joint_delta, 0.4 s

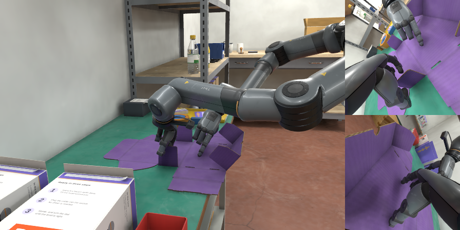R joints 64 45 -89 99 51 -23 -5, 584 17 779, 38 1 -92, 10 99 5, 62, tips 16 -7 124, 28 99 125, 6 44 75, -13 41 67. L joints 48 42 -41 72 88 -62 -69, 680 169 813, 26 1 -97, -6 100 -1, 24, tips 17 -18 108, 26 -74 109, 6 -44 75, -13 -40 67. Torso joints 609. Base. Camera 365 1070 1199, 29 -92 -27, -96 -29 -3

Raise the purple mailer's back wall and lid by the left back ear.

R497486494479496490501485t503504501i499490502m500500500r500500499 L505494499486502498494493t500495500i500507500m500500500r500500500 B500500500
